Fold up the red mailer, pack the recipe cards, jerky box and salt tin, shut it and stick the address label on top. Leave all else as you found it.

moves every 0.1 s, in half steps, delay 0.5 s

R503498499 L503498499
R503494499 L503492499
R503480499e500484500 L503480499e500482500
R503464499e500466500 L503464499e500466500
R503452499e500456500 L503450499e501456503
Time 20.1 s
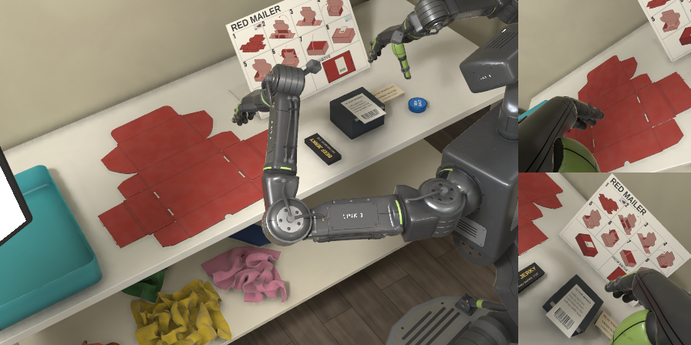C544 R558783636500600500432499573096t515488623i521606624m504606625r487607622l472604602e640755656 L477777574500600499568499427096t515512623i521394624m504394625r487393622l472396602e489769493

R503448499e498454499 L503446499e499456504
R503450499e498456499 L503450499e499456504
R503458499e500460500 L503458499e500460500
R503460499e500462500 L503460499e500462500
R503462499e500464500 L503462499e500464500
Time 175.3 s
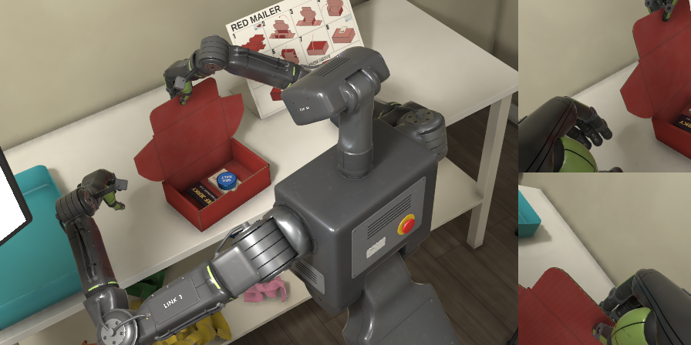C544 R424778610491599511420486558000t516542623i521555625m501551624r488549621l473550609e517770598 L388803550526591533528526407034t515478625i521429625m504428625r487427621l473426609e409791446

R527522470543500536500e552560499
R526534472543500536500
R524544475543500536500
R521554483543500536500t503535479i499474486m504487492l500499499
R517562490543502536500e539562471
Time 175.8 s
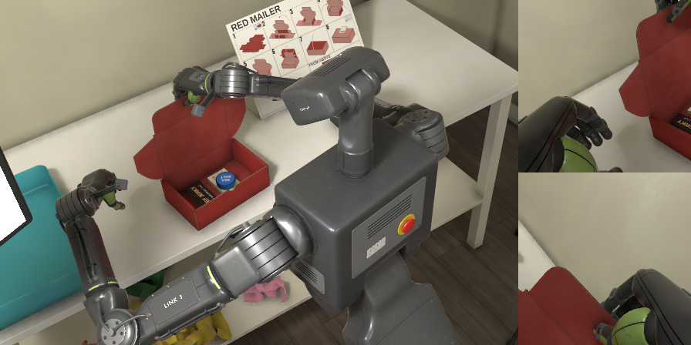C544 R428779607464584541430446547000t516542623i520555625m501551624r488549622l472551610e530785602 L388803550526591533528526407034t515478625i521429625m504428625r487427621l473426609e409791446

R509568497543502536500e527552470
R505568503541502535500e510542471
R502566508538500533500
R499558509531500529500
R500538507519500515500t502537478m503488494r501497499l501500500
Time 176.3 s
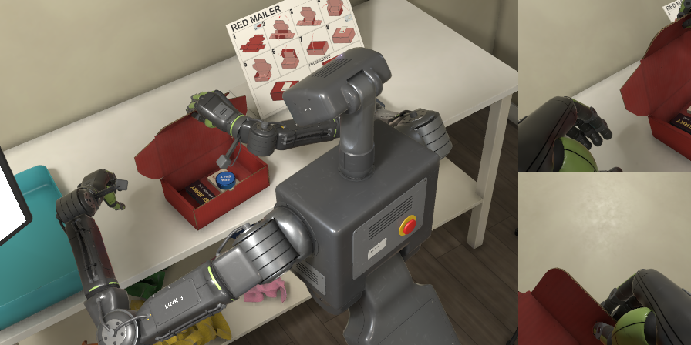C544 R433785600440543568456412517000t516543623i520555625m502551625r487549621l473549609e542802597 L388803549526591533528526408034t515478625i521429625m504428625r487427621l473426609e409791447

R502518504502500501500
R507492500478502483500m504486493
R513470495460502466500e526492515
R512454496452502457500e514480522
R505448503448502455500e490466525
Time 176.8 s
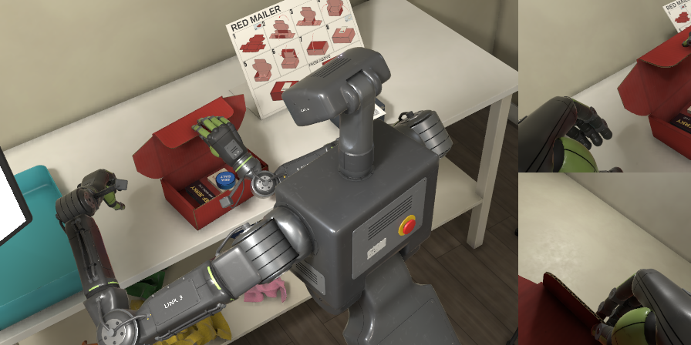C544 R433796600434497575486402484000t516541624i521554625m502551624r488548621l473549608e541809591 L388803550526591533528526407034t515478625i521429625m504428625r487427621l473426609e409791447

R496450509452500460500e470456526
R492454512460498466500t500530484i499481491m503490494r500498499
R495472507476498479500t500511496i500494497m501497498r500499500
R501488498t500499500i500501500m500501500r500501500l500501500
Rt500497500i500503500m500503500r500503500l500503500
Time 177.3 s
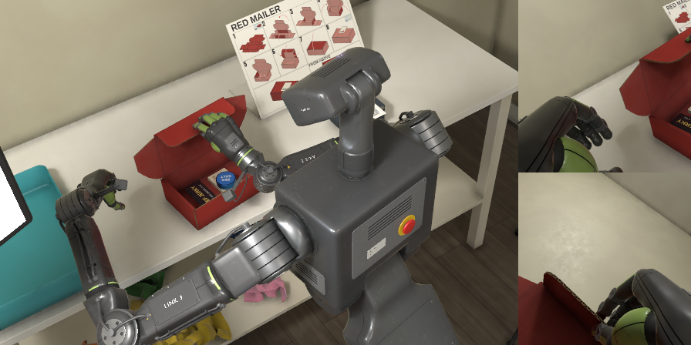C544 R435790599438531572464407509000t516541624i521554625m502550624r488547621l474549608e544805595 L388803550526591533528526407034t515478625i521429625m504428625r487427621l473426609e409791447

Rt500495500i500505500m499505500r500505500l499505500
Rt500483500i500517500m499518500r500518501l499522501
Ri500517500m501519501r499519501l499521501
Ri500511500m501512501r500513500
Rt499496500i500502500m502505501r500509500l500507500
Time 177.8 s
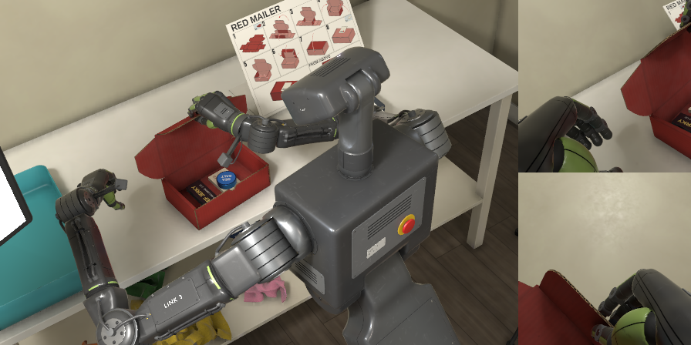C544 R434784600447559561446421529000t516539624i521555625m502551624r488548621l474549608e539798598 L388803550526591533528526407034t515478625i521429625m504428625r487427621l473426609e409791446

Rm502502500l500503500
hold
hold
R506496499 L502496504499500497500
R518484491 L503494524502494482500
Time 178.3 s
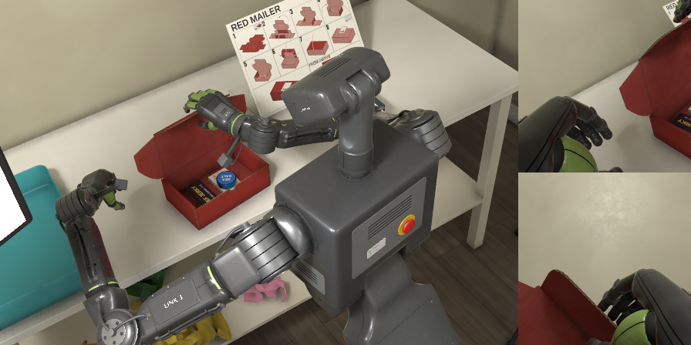C544 R434784600446559561446421529034t516522624i520573625m502570625r487568622l473572609e539798598 L388803550526591533528526407034t515478625i521429625m504428625r487427621l473426609e409791446

R535474485498500499500 L503490548505488467500
R550472491493498500500 L502486572507484451500
R564476510483496500500 L503486584508482442500
R579488540466490501500e592478531 L506490584507482447500
R593500566453486502500e633468532 L509496572505484457500
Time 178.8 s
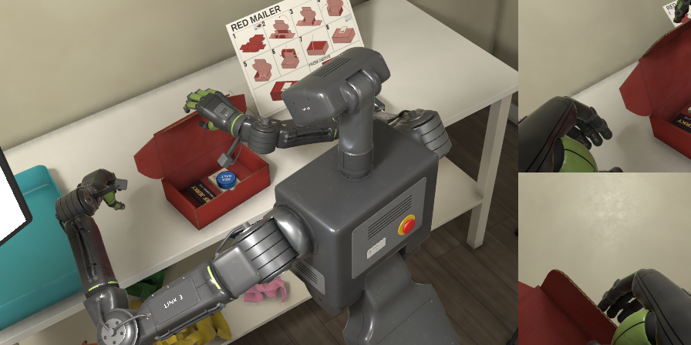C544 R434784600447559561446421529035t515521624i520572625m504572625r487572622l473574609e539798598 L388803550528590533529525408034t515478625i521429625m504428625r487427621l473426609e409791449

R600506578443482502500e656458524 L516506552504490473500
R593510580440482503500e650446510 L519514532502494489500
R571512577440482503500 L513512513
R548516571443482502500
R533520569444484501500
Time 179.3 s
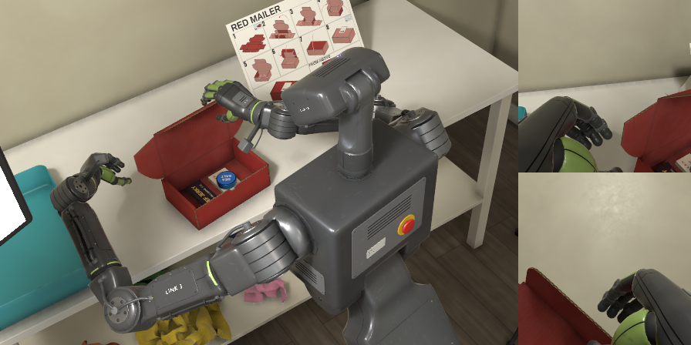C544 R450779604444569546444428540035t515521624i520572625m504572625r487572622l473574609e559794605 L388799571558567545552512415034t515478625i521429625m504428625r487427621l473426609e409796469

R520524570446484502500e509488501
R512528571444484503500e473524501
R498538567446484502500e438546502
R477550562450486502500
R461554543462488503500
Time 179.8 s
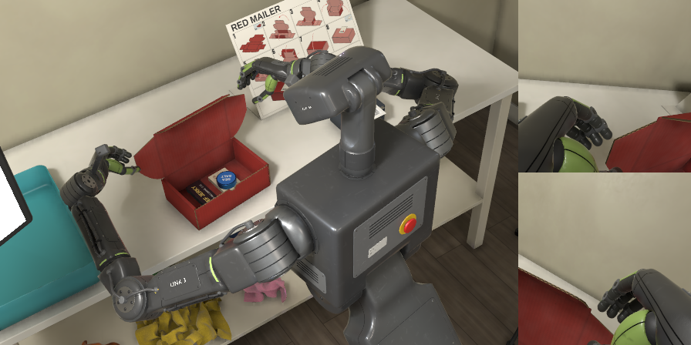C544 R469784623440580495435455562035t515521624i520572625m504572625r487572622l473574609e587780606 L391802577562562549556509418034t515478625i521429625m504428625r487427621l473426609e411798471

R458544515480494501500
R472528495493498500500
R488512492
hold
hold
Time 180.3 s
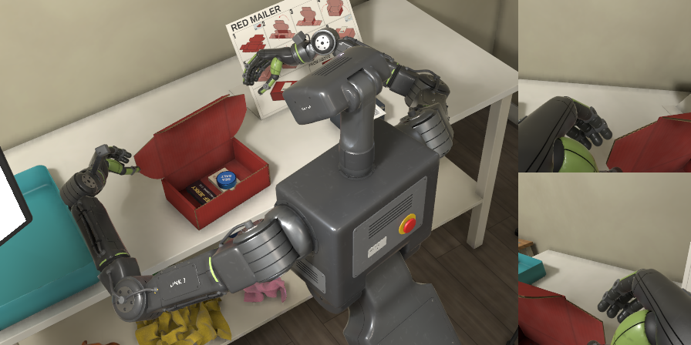C544 R467795640443565450426487566035t515521624i520572625m504572625r487572622l473574609e571788607 L391802578562562549556509418034t515478625i521429625m504428625r487427621l473426609e411798471

hold
hold
hold
R501498498 L499498497
R499498497
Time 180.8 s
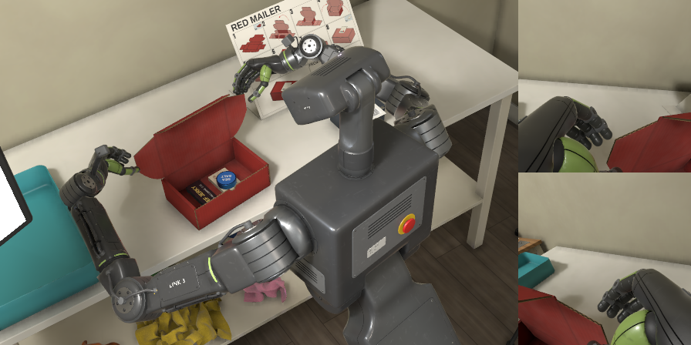C544 R462800640444562444425491565035t515521624i520572625m504572625r487572622l473574609e567790607 L391802577562562549556509418034t515478625i521429625m504428625r487427621l473426609e411798471

hold
hold
hold
R496506488502502501500t500505500i501496500m500496500r500495500l500495500 L509502508502502501500t500494500i500505500m500505500r500505500l500504500
R490514479505506503500 L518508517503502502500
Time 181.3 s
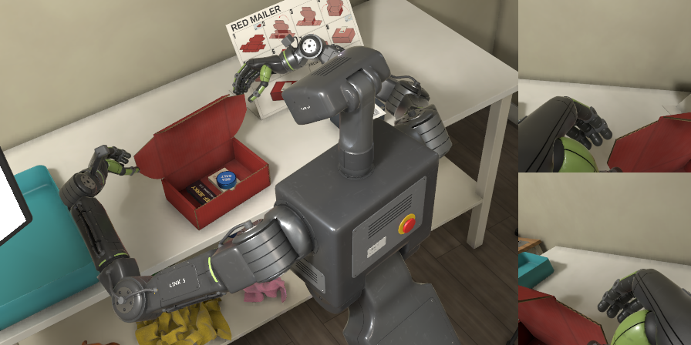C544 R462800640444562445425491565035t515521624i520572625m504572625r487572622l473574609e566790607 L391802577562562549556509418034t515478625i521429625m504428625r487427621l473426609e411798471

R488518475505508503500t500505500i500496500m500496500r500494500l500495500 L521510522503502502500t500494500i500505500m500505500l500504500
R489516478504506505500t500504500i500496500m500496500l500496500 L523510520503500502500t500497499i500501500m500501500r500504500l500505500
R493510486t501500500i500501500m500501500 L521510519503500502500t500492498i500503499m500502499
Rt501505499i500498500m500499500r500497500l500496500 L518510517502502504500t500498500i500501500m500501500r500507500l500507500
Rt500504500i500496500m500496500r500495500l500495500 L509504511t500494498i500504499m500502499r500505500
Ri500496500m500496500r500494500l500494500 Lt500499501i500503501m500504501r500505500l500506500
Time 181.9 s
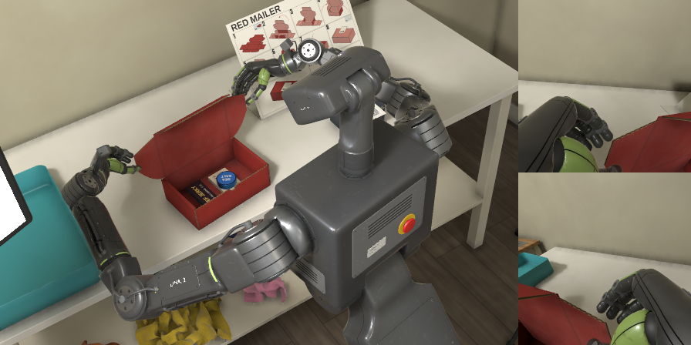C544 R460802638442562448427488567028t515525624i521568625m504569625r487568622l473570609e568793605 L393803580562561549555511417025t515473625i521433625m504433625r487432621l473429609e412799473

Rt499502500i500496500m500496500r500494500l500494500 Lt500498501i500503501r500505500l500506500
Rt500503500i500496500m500496500r500494500l500494500 Li500503500m500504500r500505500l500506500
Rt500504500i500496500m500496500r500494500l500494500 L502498497t500496500i500506499m500506499r500505500l500506500
Ri500496500m500495500r500494500l500494500 Lt500495500i500506500m500506500r500505500l500505500
Rt500504500i500495500m500495500 Lt500495500i500501500m500505500r500505500
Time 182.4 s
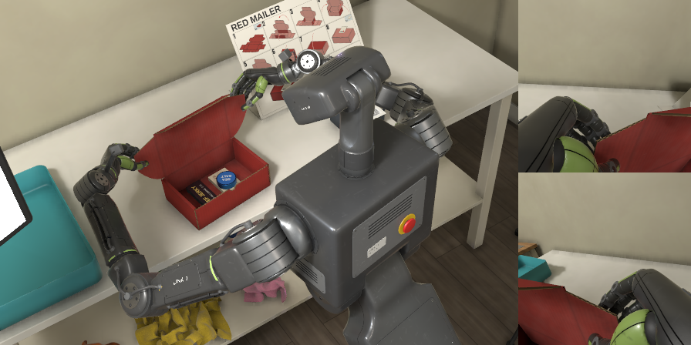C544 R459804636440562449428486568018t515531624i521564625m504565625r487562622l473563609e569794604 L397806585561562549554513417014t515466623i521437625m504435625r487439621l473437609e413801476

Rt500504500i500495500m500495500 Lt500495500i500498500m500505500
Rt500504500i500495500m500495500 Li500499500
Rt500504500i500500499m500495500 Lt500494498i500506499m500501499
Rt500502500i500499499m500498500r500499500l500499500 Lt501488495i499510498m501502498l500501500
Rt500506498i499495498m500500499r500498500l500498500 Lt501484493i499510497m501504498
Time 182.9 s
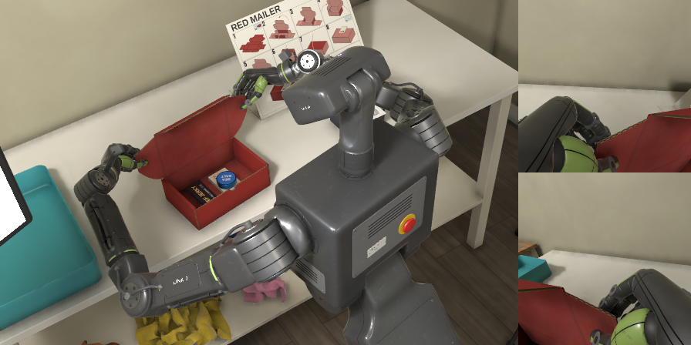C544 R459804635440562449428486568008t515535624i521558625m504558625r487552622l472554610e569794604 L397806585561562549554514417004t515462625i521443626m504444625r487447622l472446610e413801476

Rt501512495i499491497m500499498 Lm500504498
Rt501516494i499489497m501497498 Lt501485494i500510496m500505498r501503499l500501500
hold
Rm500496498r500499499
Ri499489496r501496498
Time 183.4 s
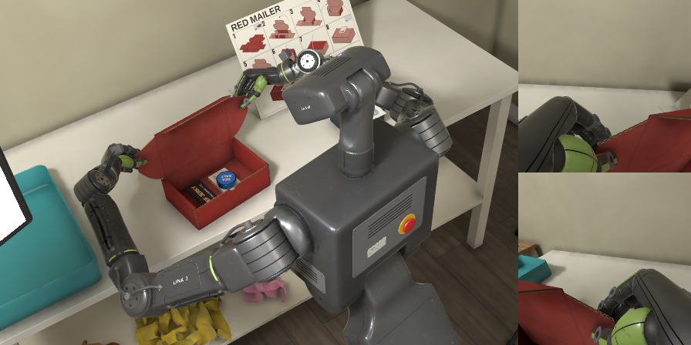C544 R459804635440562449428486568001t515539625i521556625m504553625r487551622l472552610e569794604 L397806585561562549554513417000t516458624i521444626m504446625r487449622l472448610e413801476

hold
Rr501497499
R502498497501502498500 L502496497500498500500
R506498492501516498500 L506498492500486500500e497502476
R510498485501528498500 L511498488500472500500
R513500477501536498500 L517498482499462502500
R512500475501542498500 L520498482499458502500
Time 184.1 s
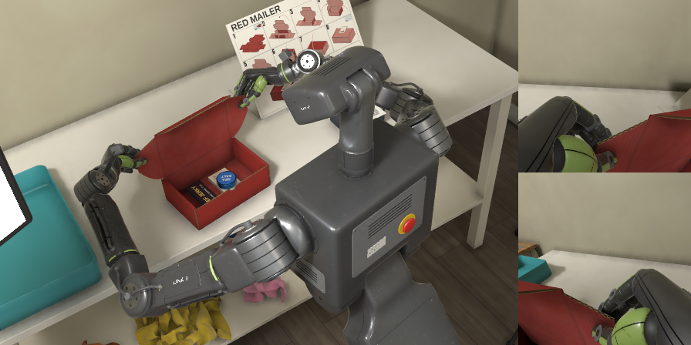C544 R458804635440562449428486568000t515540624i520555626m504552624r488549622l473551609e569794604 L397806585561562549554513417000t516458624i522444625m504447625r488450622l472449610e413801476

R509500472501544498500 L522498486500456500500
R505500472500548500500 L525498488500450500500
R501500470500554500500 L530498491500446500500
R498500464500560500500 L533500494500442500500
R493500461501566498500 L538500497498434499500t502485494r501505497
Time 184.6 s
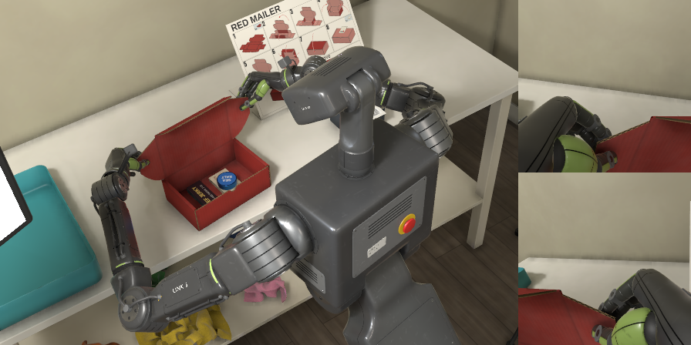C544 R461804632430563468449486585000t515540624i520554626m504552624r488550622l473551609e578794603 L399806582545563563573514433000t516458624i522445625m504446625r488448622l472449610e414803465

R488500460501570498500i500490496m501497499e389560456 L543500500498430499500
R484500463500568500500e381542458 L543502505498432499500
R484500467498560499500e389526461 L536502508498440499500r500503499e558512585
R486500474499544497500 L528500509498456499500e528494565
R489498478499524497500t500509497i500493498m500498500r500498499 L522500507500476500500t501491497i499506498m500503499r500501499e516494540
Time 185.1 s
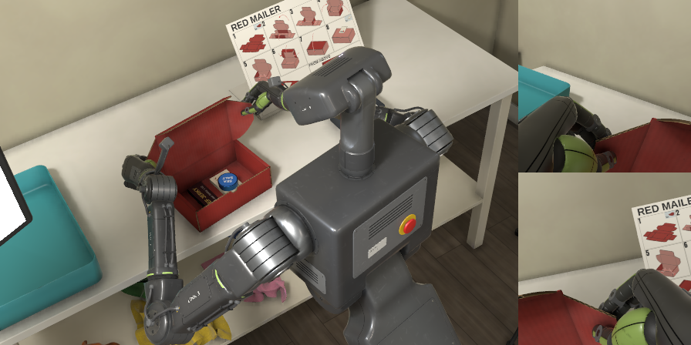C544 R462804626423563508498485599000t515541624i520554626m504553624r488549622l473551609e569810593 L405805580507564577597515479000t515458624i522445625m504446625r488448622l472449610e428818472

R493496478498502499500t500502500i500499500m500499500r500499500 L522498500498498499500t500498500i500501500m500501500r501500500
R499496477498484499500t500498500i500501500m500502500r500502500l500502500 L524496497498516499500t500502500i500498500m500498500r500498500l500498500
R498498474500472500500t500496499i499503499m500504499r500505500l500504500 L524500497498528499500t500504500i500497500m500496500r500496500l500496500
R495502475500464500500t499492500i500506499m500509500r500512500l500511500 L522504500500536500500t500509500i500494499m500491500r500491500l500491500
R493506478498462499500t499480500i500515498m500518500r500521500l500522500 L521506502501538498500t499521500i500483498m500483500r500481500l500480500
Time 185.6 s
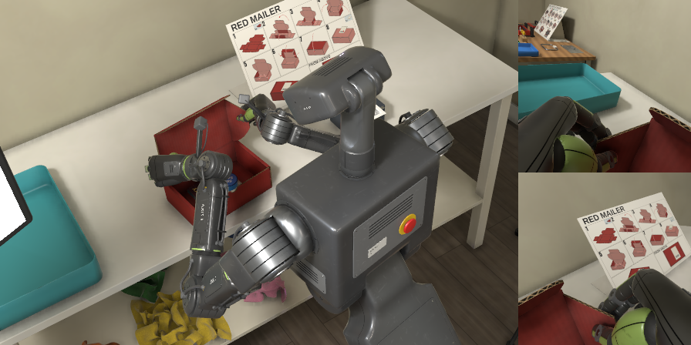C544 R459804621435563542543484589000t516541624i521555626m504553625r488549622l473551609e546816584 L411805581471563572596516525000t516458624i522444625m504446625r487449621l472449610e441822490

R492506483497462501500i500518497r500517500e548490518 L518504502501538498500i499482497m500483500e469492457
R492502487499462502500t500488500i500515497m500512500l500510500e550484522 L514502505500538500500i499485498r500489500l500489500e462486460
R496500492499464502500i500508498r500508500l500507499 L511500502500536500500t500505500i499492499r500493500l500492499e464484461
R500500493499468502500i500501499 L507500500501532498500i499498500
R501500491500472500500t500499500i501496500 L504500498501528498500i500503500
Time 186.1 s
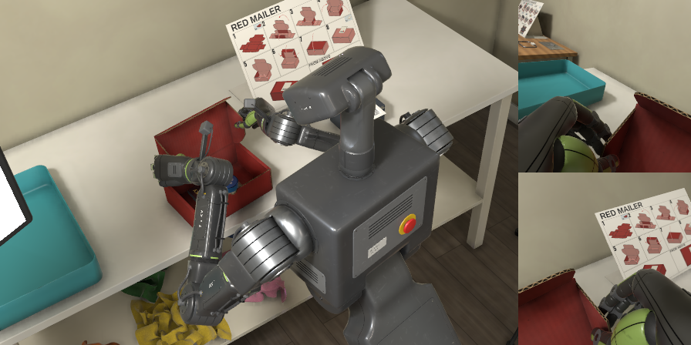C544 R458804614427564525519485597019t515531624i521568626m504563625r488561622l472563610e554817586 L417806581490563577599515500020t516469624i522431626m504436625r488438621l472438610e438823482

R503500492500478500500i501493501r500501500l500501500 L503500495500520500500i500506501
R506496502498478499500i501490501 L497496493498522499500i501507501
R513486521495464494500i501489501 L477486491492538497500i501508501
R522476539492452490500i501491501 L456476487489548495500i501508501
R534476552492450490500i501493501 L441474479489548495500i501507501
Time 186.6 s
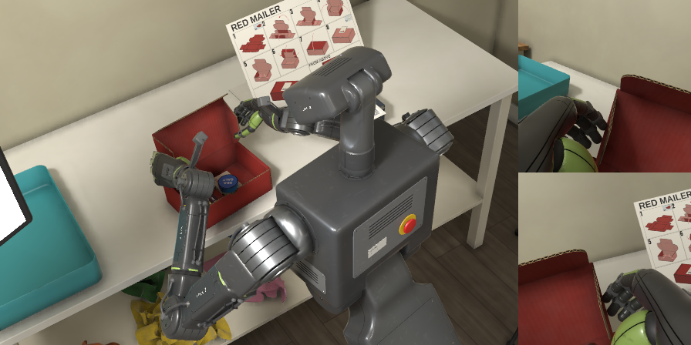C544 R457805611423563501489485598047t515519624i520586623m504575625r488576622l473578609e566813591 L421806581515563576594514470047t515482624i520414624m504425625r488424621l472423609e429819472

R542480560492454490500i501496501e543426536 L435478475489546495500e451438479
R544484566492458490500i500499501e519452522 L428484470489544495500i501501500e468452497
R536488571493460493500i500502500e486468520 L427490479492542494500
R502490572495462494500i499503500 L431490513493538495500i500499500
R467494562495466494500 L448494547492534497500
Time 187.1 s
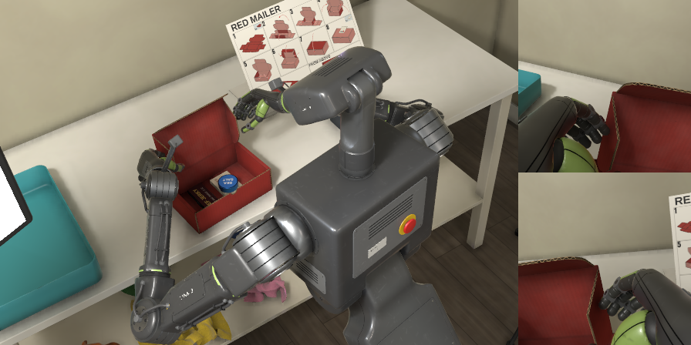C544 R462802618432567472455492589041t515518624i521573625m504575625r488576622l473578609e578797601 L413803578540567562579508440042t515482624i521424625m504425625r488424621l472422609e415804463

R450500538496474495500 L474498560494526498500
R448502516499486497500i500501500 L497502554497514501500
R458502491501494498500 L520504538499506502500
R471502478 L529502522
R485502483 L519500511
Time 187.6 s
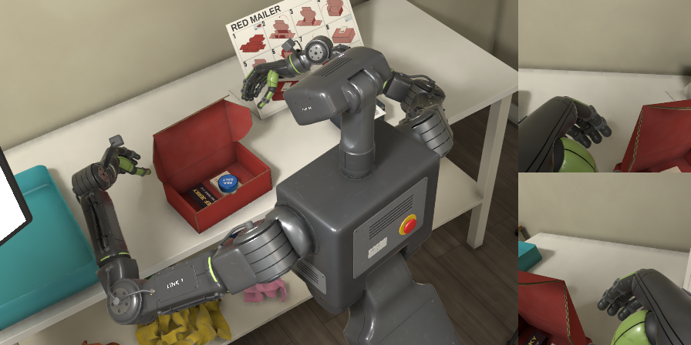C544 R465799635452569446426501568041t515518624i521575625m504575625r488576622l473578609e569788607 L396801578562569537552499415042t515482624i521425625m504425625r488424621l472422609e409793474

R496500492
hold
hold
R497490486516498516500t500493500i500507500m500508500r500507500l500507500 L506488499519504511500t500507500i500493500m500493500r500493500l500493500
R496480471532494531500t500491500i500508500m500509500r500508500l500506500 L513478499539508521500t500508500i500492500m500491500r500491500l501494501
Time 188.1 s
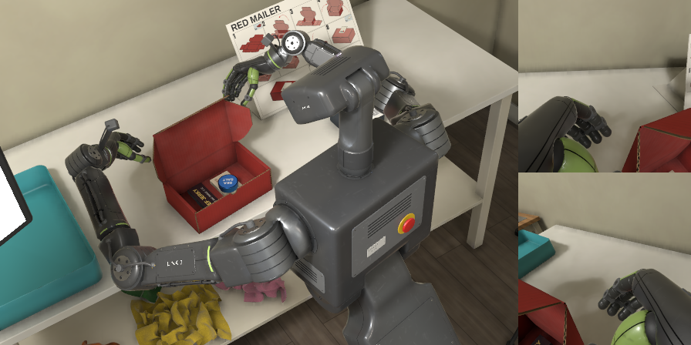C544 R455801635457569442422503562042t515518624i521575625m504575625r488576622l473578609e557787608 L398802587565569531546497411042t515482624i521425625m504425625r488424621l472422609e410791486

R495476461538490540500r500507500 L523476494549510528500t500507500m500493500
R496474463541490543500l500503500 L532478493552512530500l500497500
R493478464540492541500 L535482495549512528500t500502500
R492482466536492539500 L534484499546510524500
R491486470531492536500t502501500 L530486501543510522500
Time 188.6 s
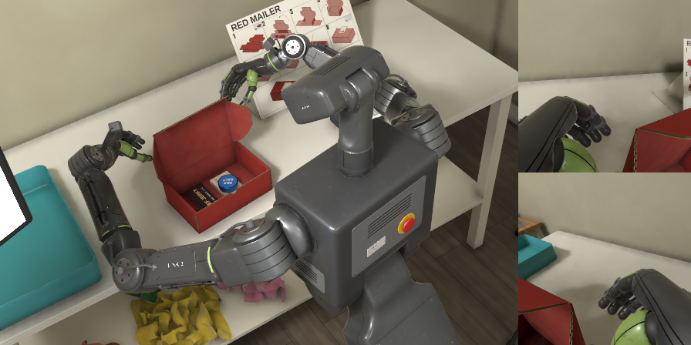C544 R454799632450570450421487560053t515513624i521581625m504581625r487581622l473583609e561791606 L399800589560570539543513411053t515487624i521419626m504419625r488418621l472417609e411794483

R492490476527494528500t502505500i500497500m500496500r500496500l500496500 L528490502535508519500t501499500r500504500l500504500
R492496480517496514500t502511500i500496500m500498500e495518487 L522496503518506512500t501490500i500505500m500502500
R495502482508496503500t502521498i500490499m500496499r500495500l500495500e498502499 L517502500504506508500t502479498i499510499m500505499r500505500l500505500
R504504481506494502500t503530494i500485498m500493499 L518504491504506505500t503469494i499515498m500509498l500502500
R515504474510494510500t504531492i500483497m500490499r500495500l500495500 L521504480512506508500t504467491i499518497m500512498
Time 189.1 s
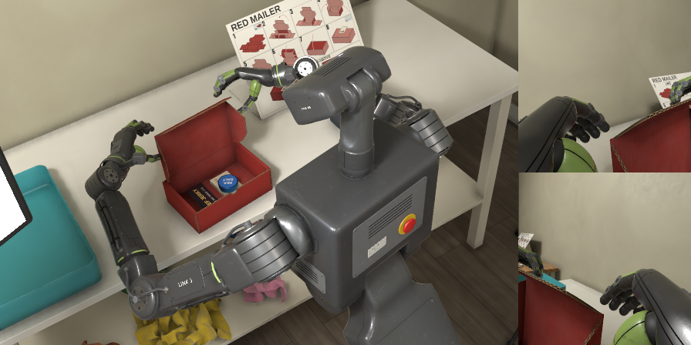C544 R452794624428562468431440540060t514508624i521583625m504584625r487584622l473586609e567804599 L407795589548562563524560423060t514491624i521417625m504416625r488415621l473414609e419807478

R524508465515492517500t501489502i500503501m500499501r500499500l499500500 L526510469521506512500t501511502i500497501m500500501
R529514461521490522500t500476504l500501500 L529514461527508514500t500524504
R531520458525488527500t500471504i500508501m500504501 L531520458532512517500t499530504i501492501
R532524456526484530500t500482501i500504500m500502501 L532524456535516519500t500518500i501496500
R533528455529482529500t500490500m500501500 L533530455535518519500
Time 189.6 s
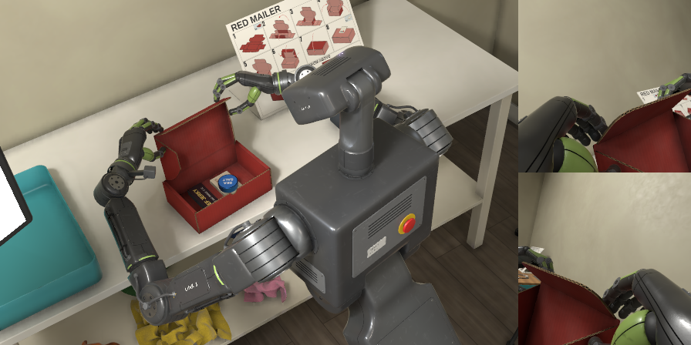C544 R452794619424559472435430529024t515535620i521573625m504575624r488578622l473580609e568808595 L412795588546558567513570430023t515465621i521427625m504426624r488421621l473419609e422811477

R536532454528482524500m500502500r500501500l500501500 L534534453531518519500t501505500i500498500m500499500r500499500l500499500
R536538454520486509500t501510499i500496499m500498499r500496500l500496500 L534538453515514517500t501490500i500505500m500502500r500505500l500505500
R536540454513492495500t502527497i500489498m500494498r500499500l500499500 L534540453497508515500t502473498i499512499m500506499e510510454
R536542457515494486500t503539493i500482497m500490498r500497500l500496500 L532544454489506519500t503461493i499519497m501510498e498502446
R535546463520492482500t503530493 L525548456486508524500t503468492i499517497m501510498
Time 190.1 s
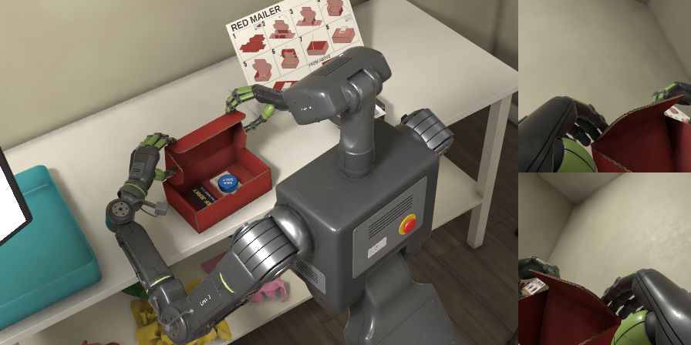C544 R460799609414545474453412504059t515506625i521580626m504579626r487578622l473580609e569821580 L420800577546544577493588453059t514494624i521419626m504421625r488421621l473419609e434822472

R528546473522492481500t501509498i499495500m500497500r500500499l499500500 L516548465488508525500t501489497i500507498m500503499r500498500l500498500
R522540481521492483500t499484504i500509502m500506501r500505500l500505500 L510542475490506525500t499516504i500493501m500494501r500494500l500494500
R513522492514494490500t498472506i500515502m500511502r500507500l500507500 L505526486493504517500t498530506i500486501m500489502r500492500l500493500
R505506496t498476504i500514501r500506500 Lt499526504i500487501m500491501l500494500
Rm500505500l500503500 Li500490500m500494500
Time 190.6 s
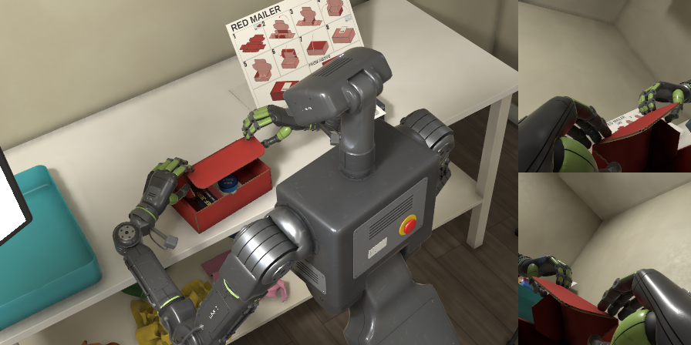C544 R470810598419552475450415484014t517539619i521566623m504571624r488575622l473577609e579824574 L428811565544552573473585455015t517460619i521432624m504429624r488426621l473424609e438825461

Rm500502500 Li500496500m500497500
Li500501500
hold
R508490506t500489500i500511500m500511500r500511500l500507499 L502500497t500503500i500499500m500497501r500497500l500498500
R522474517t500486500i500514500m500514500r500514500l500511498e518484517 L501502496t500502500
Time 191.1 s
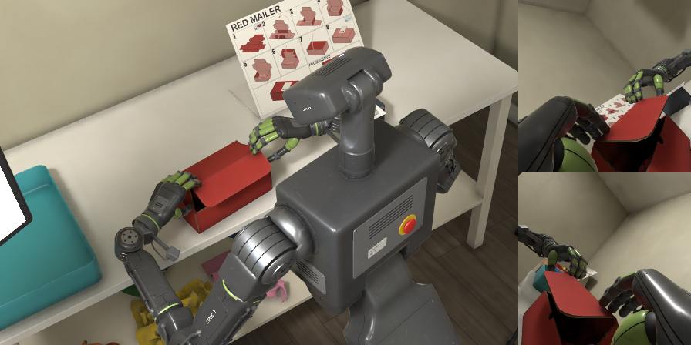C544 R473816596424561478444421474053t515513625i521582625m504582625r487582621l473584609e582822575 L429818561539561569462579452054t515487624i521417625m504418625r488418621l473416609e437824458

R526458525497510491500 L499502497t500504500i500496500m499494500r500496500l500498500
R520448524491524477500l500505498 L499502497
R507452514489534470500e556430553 L501502496t500505500i500495500m500494499r500495500l500496499
R495462507488536468500 L499502494m501498500l500496499
R491470499487534469500e513446545 L498502496i500497500m501501500
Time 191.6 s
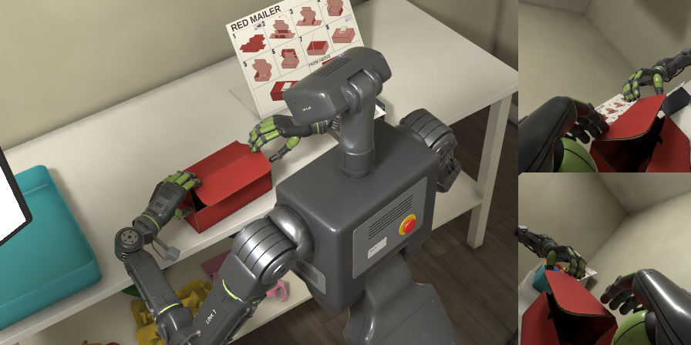C544 R475814597424561478444421474073t515503625i521592626m504592626r487592622l472592608e584821576 L429818561539561569462579452060t515490624i521416625m504414626r488415621l473414609e437824457

R485472494488536468500e468494522 L498502496t500504500i500497500m501500500r500497500l500496499
R476472493486540464500e425522517 L498502496t500503500
R471472493484546460500e398516529 L498504496t500505500i500496500m500498500r500496500l500496499
R457478481483552454500 L498504496
R442484468482554452500 L499504494t500505500i500496500m500497500r500495500l500497499
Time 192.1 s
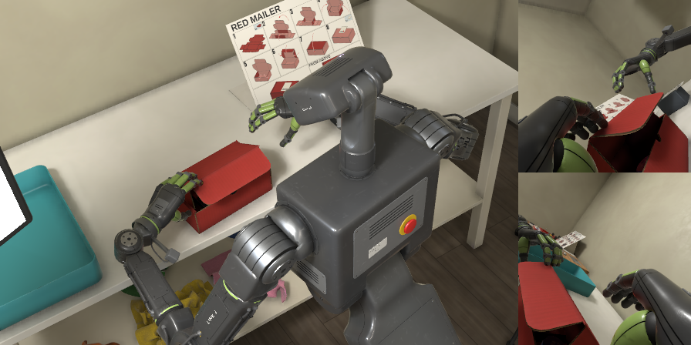C544 R477804602438578491422438499083t515498625i521596625m504596625r487596621l473596607e594805589 L429819560539561569462579452071t515495624i521410625m504408625r487410621l472409608e437824457

R426494449484552453500 L499504494
R415504433485550454500 L498504496t500504500i500496500m500497500r500495500l500495498
R414508427486546457500e320448479 L499502494i500497500m500498501r500497500
R419510430487542459500e352430479 L501502496t500504500i500495500m500497501r500496500l500496498
R440518447491532470500e402434487 L501502496
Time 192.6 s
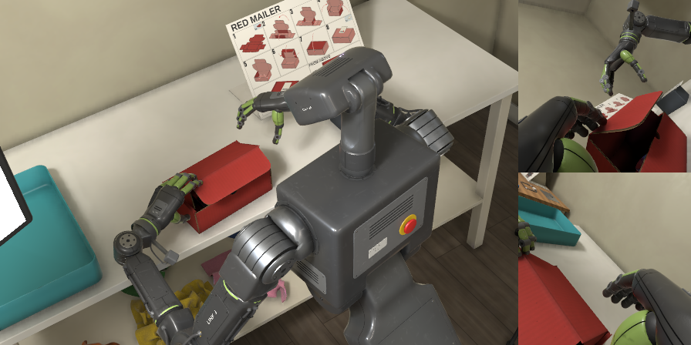C544 R468799598471596498413475543083t515498625i521596625m504596625r487597621l473596607e563806597 L428820560539561569462579452083t515502624i521405625m504403625r487405621l473405607e437824457

R460528463494520481500e445452492 L499498497497500501500t500503500m500499500r500497500l499497498
R477536480496510492500e478474500 L492470494486496507500r500498500
R488534489e497488505 L482440495470494516500
R496522495500500500500e502496504 L470430516458492520500m500502500
L456434543451490522500
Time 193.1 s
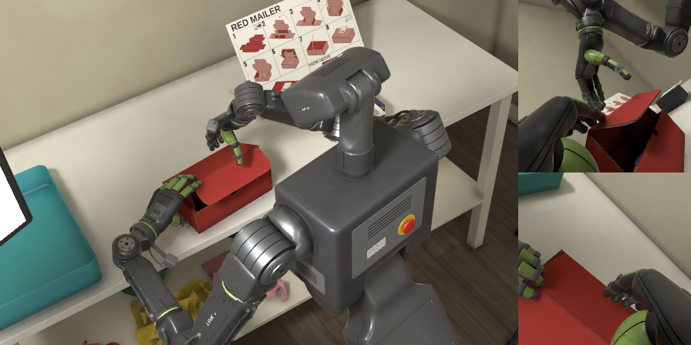C544 R448802580506599491435511576083t515498625i521596625m504596625r487597621l473596607e521791593 L427821559540560569462579452096t515508624i521397625m504395625r487398621l472399604e438824456

L455464569453490523500
Rm500499500 L463496583455490523500
Ri501500500 L475524590460490519500
L484542588467492516500
L490550583470494516500
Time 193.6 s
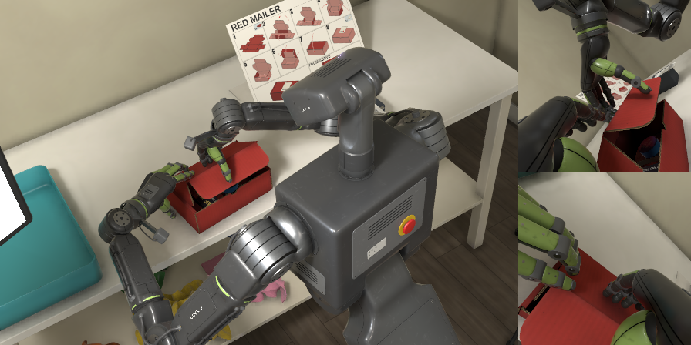C544 R444809577510599489440515578084t515498625i521596625m504597625r487597621l473596607e519788594 L420810561527583549456556429096t515509624i521397625m504396625r487396622l473401605e420810459

L493548575473494515500
L498544552480496511500
L504544529487498508500
L508546513491498506500
Rm500498501 L511546505491498506500
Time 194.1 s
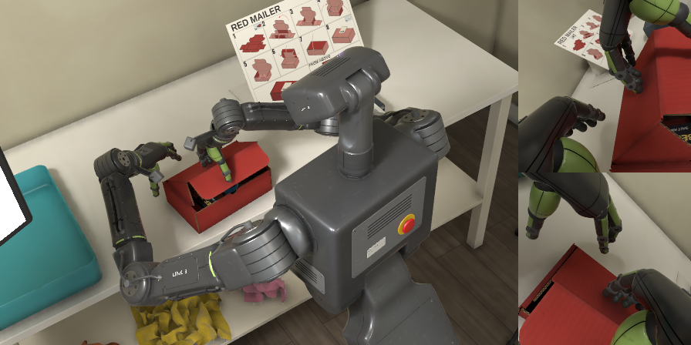C544 R444809577510599489439515578084t515498625i521596625m504597625r487597621l473596607e519788593 L410818583509598517456519412096t515509624i521397625m504396625r487396622l473401605e414797487

Ri500499500 L512544501492498504500
L509538501493498503500
L507522500
Rm500498500 L506506499499500502500
hold
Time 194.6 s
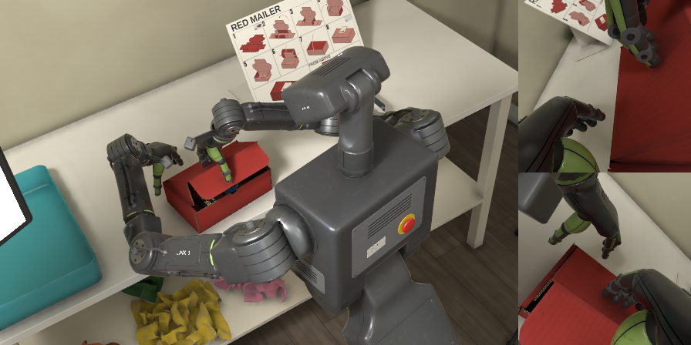C544 R444809577510599489439515578084t515498625i521597625m504597625r487597621l473596607e519788593 L410830590502600503458503409096t515509624i521397625m504396625r487396622l473401605e418795498

hold
hold
Rm500498500
hold
Rm500497499 L503496499
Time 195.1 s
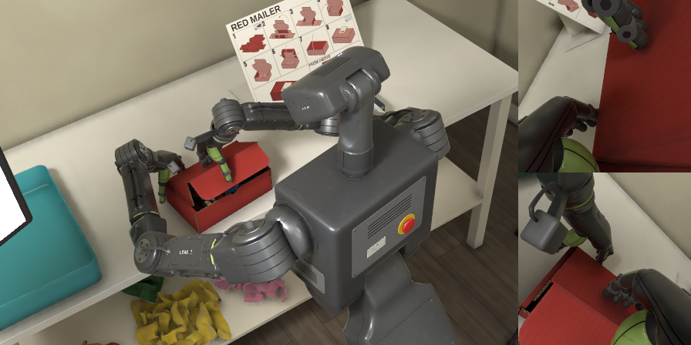C544 R444809577510599489439515578083t515498625i521596625m504596625r487597621l473596607e519788593 L411836590500600500459500409096t515509624i521397625m504396625r487396622l473401605e419796499

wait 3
R500502500501500503500t500503500i500498500m500497500r500498500l500499500 L505498496
R497506501502502504500t501511501i499493501m500496501r500496500l500498501e504492508 L507498493
R499508497507502507500t501523501i499487501m500493501e510484514 L506498492
R502510497514500512500t501525499i500486500m500492500r500496500l499499501e515484517 L506498492
R504512498520500516500t501527496i500484499m500490499r500497500e516484518 L505496493
R504514498525500520500t501519496i500487499m500492499r500492500l500493501e516488516 L503498495500502500500
R503512499527500521500t501517495i500484498m500487499r500486500l500487501e512492511
R501512503525500520500t501508498i500490499m500492500l499491501
